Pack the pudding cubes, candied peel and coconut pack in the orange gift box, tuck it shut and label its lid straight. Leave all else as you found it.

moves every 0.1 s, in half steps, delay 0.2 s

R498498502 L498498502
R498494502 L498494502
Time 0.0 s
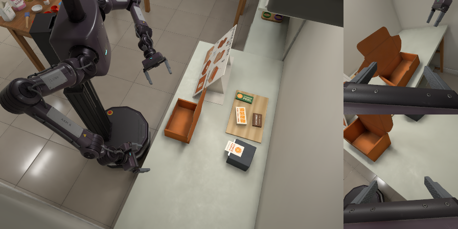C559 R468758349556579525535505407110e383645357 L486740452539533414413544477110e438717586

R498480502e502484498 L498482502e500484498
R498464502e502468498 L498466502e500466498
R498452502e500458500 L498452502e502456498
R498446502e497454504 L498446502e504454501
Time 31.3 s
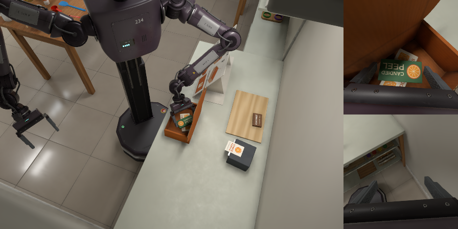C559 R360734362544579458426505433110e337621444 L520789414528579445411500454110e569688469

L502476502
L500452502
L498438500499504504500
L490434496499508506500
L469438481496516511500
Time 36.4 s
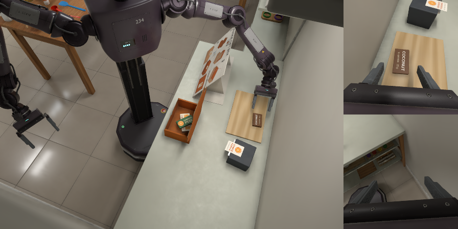C559 R360734362544579458426505433110e337622444 L626781429485572432402500521078e575682501

hold
hold
L495510491
L493522479
L489530470
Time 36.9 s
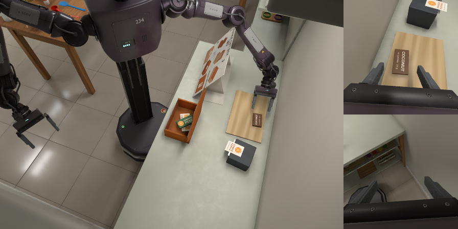C559 R360734363544579457426505433110e337621444 L626781428485572432402500521078e575682500

L490534466
L490536466
L491532470500502498466
L493522479
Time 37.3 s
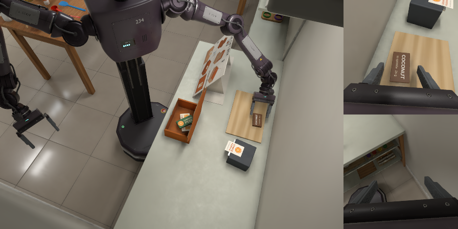C559 R360734362544579458426505433110e337622444 L623790420485572432402499522078e572690491

L496516485
L497508493
hold
hold
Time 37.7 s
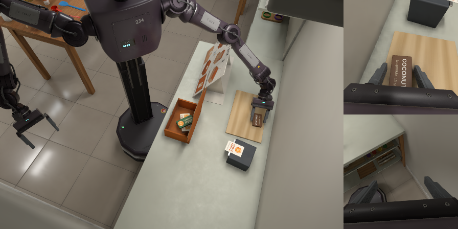C559 R360734362544579458426505433110e337621444 L623793416484572433403500522050e569695485

L500498502
hold
hold
L498476500
L496454497498498500500
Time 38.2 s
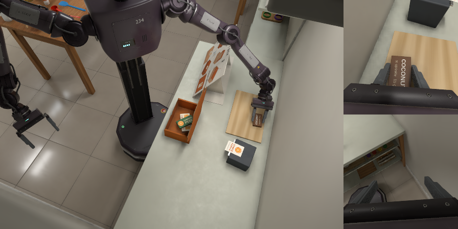C559 R360734362544579458426505433110e337621444 L623793416485572433402500522048e569695485

L484434485
L465424470498498500500
L450422457
L440426447500500498500
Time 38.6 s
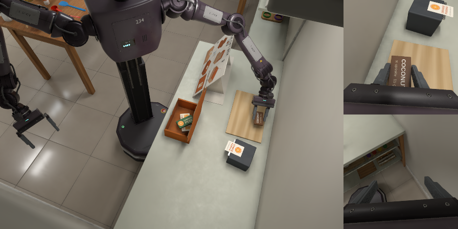C559 R360734363544579457426505433110e337621444 L618779412487572432402501520048e575682496

L435432442500500498500
L433434442e504464513
L430438446498500500500
L428440447
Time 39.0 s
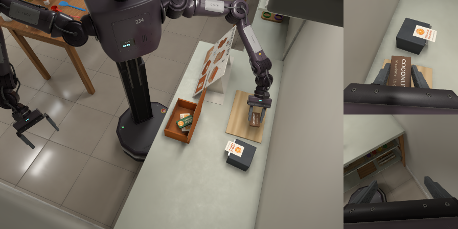C559 R360734362544579458426505433110e337621444 L604764399488572431402502520048e577673501

L426444449498498500500
L424444448
L421446450
L419450452500500500500
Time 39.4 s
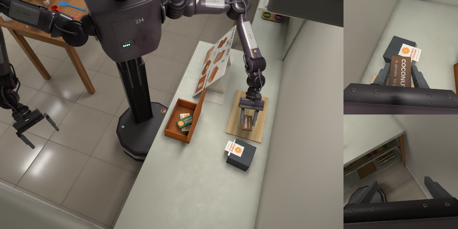C559 R360734362544579458426505433110e337621444 L588752387489571431402503518048e578669502

L415450453
L414454457500498500500
L412454459
L409458462e501496458
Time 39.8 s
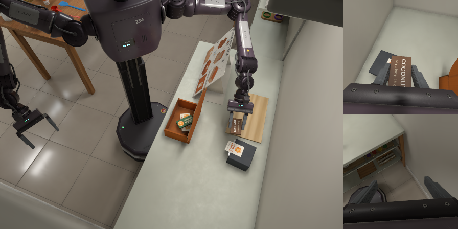C559 R360734362544579458426505433110e337621444 L571742378490571431402503518048e578669498

L406460466498498498500
L406464470
L403468475500498500500
L400470479500498500500
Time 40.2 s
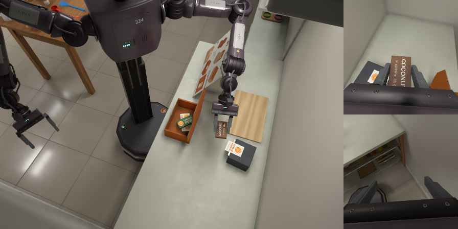C559 R360734362544579458426505433110e337621444 L551734370491571430401504516048e578669489

L399476485500498500500
L396484492500496500500
L396492503e482506436
L398502515500496500500e482508440
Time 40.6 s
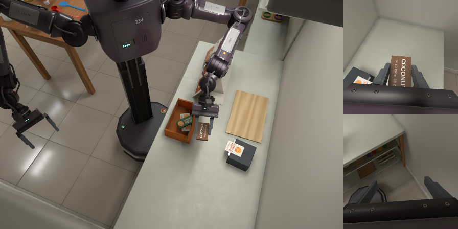C559 R360734362544579458426505433110e337621444 L525729366493571430401504514048e576670477

L404516530500494500500e482516448
L413530546500494500500
L433544562500494502500
L453556573500494502500
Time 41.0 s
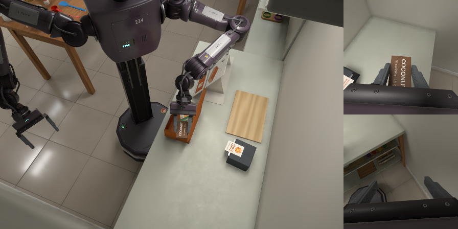C559 R360734362544579458426505433110e337621444 L507732371496571430401505510048e572674465

L476564579500494502500
L494570580500494502500
L513572579500492502500e514506549
L525570579500492502500e514496547
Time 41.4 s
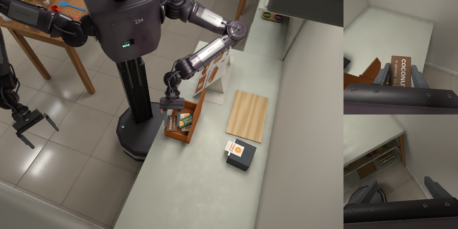C559 R360734362544579458426505433110e337621445 L500749390499571430400503505048e572680471

L536568575500494502500e513494545
L545568571500492502500e507504542
L552562564500492502500e503518555
L551556557500492502500e500526569
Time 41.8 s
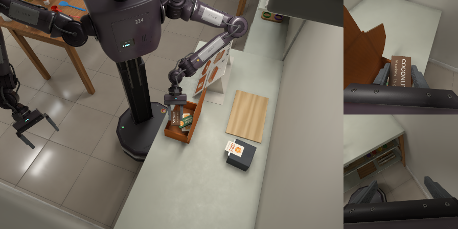C559 R360734362544579458426505433110e337621444 L507762404502572431400502500048e575680481

L543544544500492502500e497520552
L532530528500492502500
L516514513500494502500
hold
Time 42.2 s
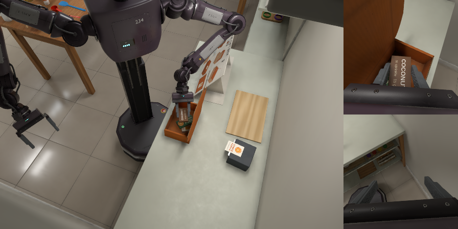C559 R360734363544579457426505433110e337622444 L517772413505572431400500494048e575684493

hold
hold
hold
hold
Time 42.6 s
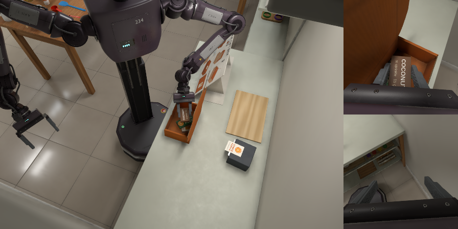C559 R360734362544579458426505433110e337622444 L517773413505572431400500492048e575684493

L501500504
hold
hold
hold
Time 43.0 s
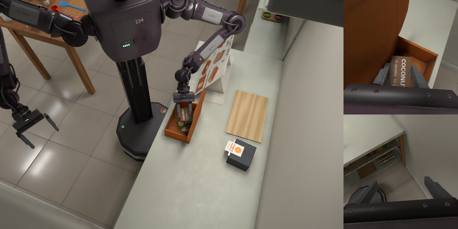C559 R360734362544579458426505433110e337622444 L517773414505572431400500492048e575684493

L504520503
L506540503
L506548501
L508548501
L506536501
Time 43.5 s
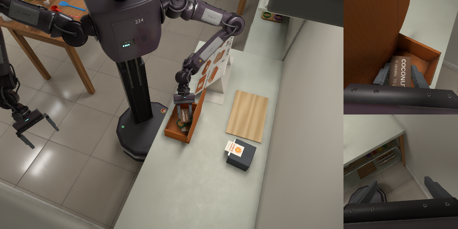C559 R360734362544579458426505433110e337622444 L518779414505572431400500492048e574687491

L502524502500500500517
L500512502
hold
hold
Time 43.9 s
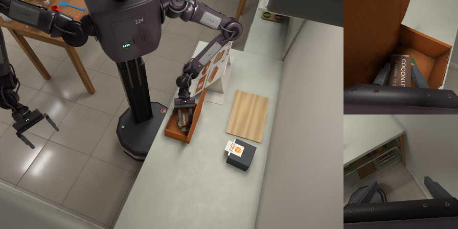C559 R360734362544579458426505433110e337622444 L519786413505572431400500492048e572690489

hold
hold
hold
hold
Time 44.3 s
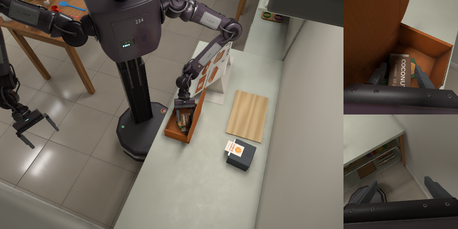C559 R360734362544579458426505433110e337622444 L519786413505572431400500492065e572690489

R522504504496496499500 L502478502
R545512508490490498500 L500454502e509482530
R566526519486484498500 L494440499496508497500
R578542530484482499460 L487436496495516493500
R581554536486480500460 L469436481495524491500
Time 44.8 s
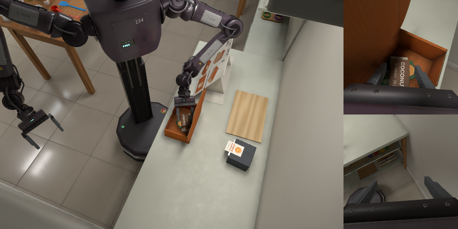C559 R371739365549575456433500426110e336624443 L518776413504571430400502497065e574687493

R579560538488480500460 L451438465494530489500
R577564533489480502500 L443438452494532487500
R582564532491480505500 L443432442496532487500
R585560527495480505460 L450428437498530487500
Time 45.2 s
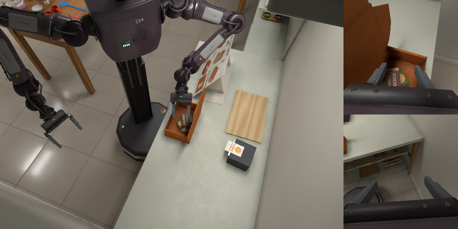C559 R386751371554572457443493418100e332633433 L509764406495569427402510516065e575683491

R590554521495480505460 L463426433498528487500
R593546514497478508500 L483426432498528487500e501460445
R598538507498478510500 L501424433500526486500e501452447
R602526497500478510500 L523424437505524485500
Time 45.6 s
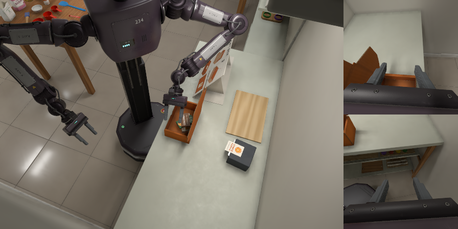C559 R409764375557573464460487409046e331648422 L500746388485568428410521539065e575677480

R601514489502476513500 L542428444507524485500
R601500481502476514500 L561432454507522483500
R599492478504478515500 L573436464509520483500
R596482474506478515500 L582442473509518483500
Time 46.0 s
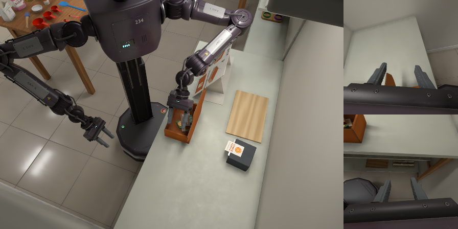C559 R431767372556579475478485404046e335664412 L511731376482573435422530554065e576666474

R594474469505476517500e561560429 L590446483509518483500
R591468467505476517500e576550422 L597454492511516482500
R587464466507476517500e589540420 L599460501514514480500
R583460467509476520500e603526418 L599464513516516478500
